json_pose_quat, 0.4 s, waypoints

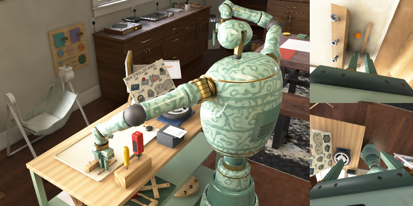R 408 -300 449, 0 0 -100, -74 -67 0, 110. L 309 620 22, 0 1 -100, -95 -31 0, 20. Base. Camera -869 1116 1050, 72 -50 -47, -58 -81 -3
{"right": {"position": [0.408, -0.300, 0.449], "rotation": [0.001, -0.913, 0.407, 0.000], "gripper": 0.110}, "left": {"position": [0.309, 0.620, 0.022], "rotation": [0.002, -0.809, 0.588, 0.002], "gripper": 0.020}, "base": [0.000, 0.000, 0.000]}

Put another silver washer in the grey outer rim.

{"left": {"position": [0.308, 0.621, 0.022], "gripper": 0.009}}
